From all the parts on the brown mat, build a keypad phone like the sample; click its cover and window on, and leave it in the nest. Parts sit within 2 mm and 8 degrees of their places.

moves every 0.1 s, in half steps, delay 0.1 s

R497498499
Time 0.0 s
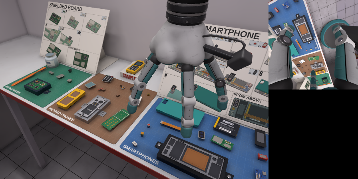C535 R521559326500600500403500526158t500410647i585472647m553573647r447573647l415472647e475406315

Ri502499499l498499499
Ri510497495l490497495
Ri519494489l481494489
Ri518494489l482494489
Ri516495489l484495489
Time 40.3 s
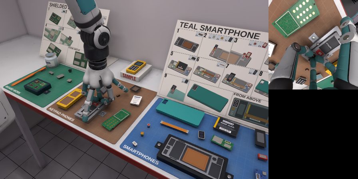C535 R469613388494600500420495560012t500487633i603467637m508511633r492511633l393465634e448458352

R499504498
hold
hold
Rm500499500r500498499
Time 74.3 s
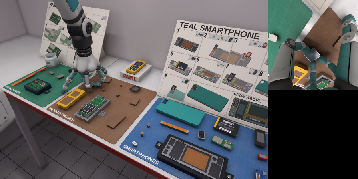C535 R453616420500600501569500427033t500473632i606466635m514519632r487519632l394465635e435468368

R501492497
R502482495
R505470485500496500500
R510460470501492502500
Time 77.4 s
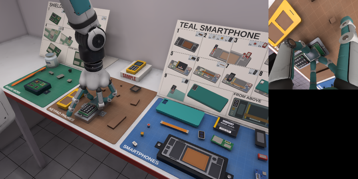C535 R466612387495600503586506449035t500472632i604466636m514520632r486520632l396466636e447456351

Rr499502500
Rm501501500
hold
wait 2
R499492498
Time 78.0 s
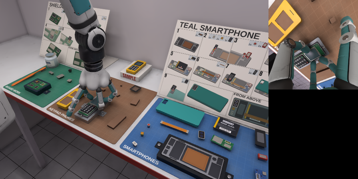C535 R466612387495600503586506449038t500472632i604466636m515521632r485521632l396466636e447456351

R498486501t500499500m501501500r499501500
R487476505501498497500t500496501i504499497m504505501r496505501l496499497
R472470511t500492505i506498495m506508505r494507505l494498495
R450472521499498498500t500492506i507498494m506508507r494508507l493498494
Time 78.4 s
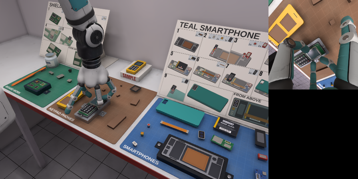C535 R464609388496600504586506449043t500469633i605466635m517523633r483524633l394465635e445454350

R434482529497496497500i505498495
R423494534496496495500i504499497l497499497
R423504534499496496500t500498502
R435514527499496496500t500500501l498500499
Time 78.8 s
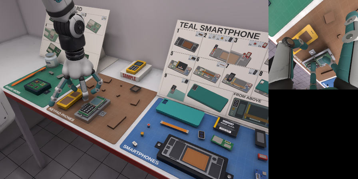C535 R450606394499600501587502451059t500463639i613464629m522530639r478530639l389464630e436452352

R452520520
R472518511
R489512504
hold
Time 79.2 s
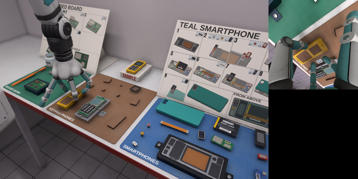C535 R441610398500600501588500453059t500463640i613464629m522530639r478530639l387464629e429454357

hold
R501498497
hold
R501500497
R501508497
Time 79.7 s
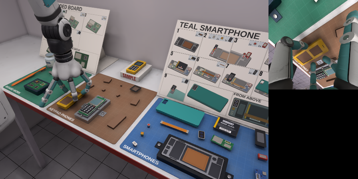C535 R441611398500600501588501453059t500463640i613464629m522530639r478530639l387464629e429455358

R501514497
R501514497
R501512497
R502508499500498500500
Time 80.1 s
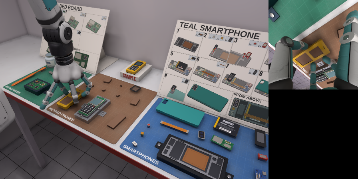C535 R441614398500600501588501453059t500463640i613464629m522530639r478530639l387464629e430457360

R502504499
R501502497500500500500
hold
hold
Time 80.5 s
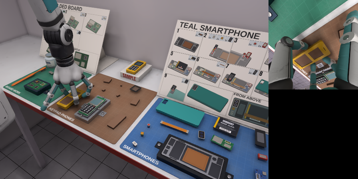C535 R441615398500600501588500453059t500463640i613464629m522530639r478530639l387464629e430458361

Rt500501497m499499498r501499498
Rt500505493m497496494r503496494
hold
Rm497496496r503496496
Rt500501502m500500501r500500501
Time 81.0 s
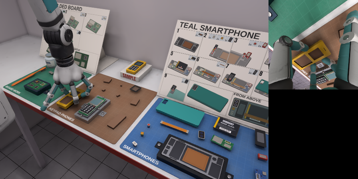C535 R441615398500600501588500453052t500466634i613464629m520527634r480527634l387464629e430458361

Ri497501502m499499501r501498501l503501503
Rt500501503i495501504l505501505
Rt500503499i494502505m498497498r502497498l506502505
Ri494502505l505501505
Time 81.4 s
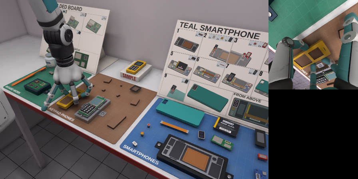C535 R441615398500600501588500453052t500465637i609465632m519527635r480527635l390464632e430458361

Rt500504497i494502505l505501504
Ri494502505l505501504
Ri495502504m500498499l502501502
R502492499i497501502
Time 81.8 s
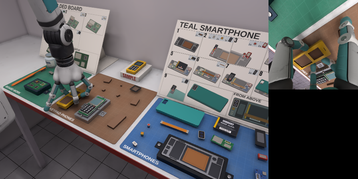C535 R441615398500600501588500453051t500466636i603467638m519527634r481527634l397466638e430458361

R501482497i500500499
R503468497i500500499
R507460495i498500501r500498499
R517460489
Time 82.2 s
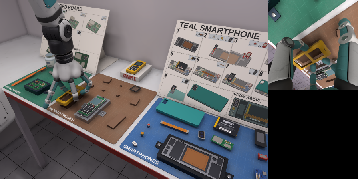C535 R441610398500600501588500453051t500466636i600468639m520527634r481527634l396466637e430455358

R531466480501502502500
R550478468501504502500
R564492461501504502500
R571506456499504503500
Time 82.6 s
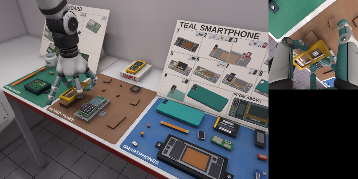C535 R449604393499600501587502452051t500466636i598468640m520527634r481527634l396466637e432450352

R569512457499504503500
R557516465501504502500
R541518474
R522514485500502500500
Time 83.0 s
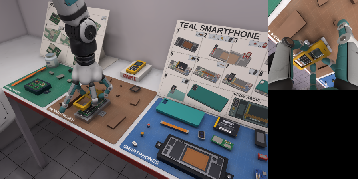C535 R463607386497600502586504449051t500466636i598468640m520527634r481527634l396466637e442452349

R510508492
R503502497
hold
hold
R500506500
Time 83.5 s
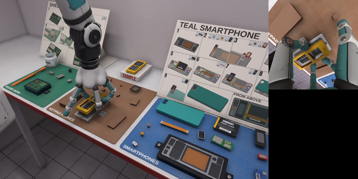C535 R465609384497600501586503449051t500466636i598468640m520527634r481527634l396466637e445453349

R500512500
R499512498
R499508498502502499500
R499504498
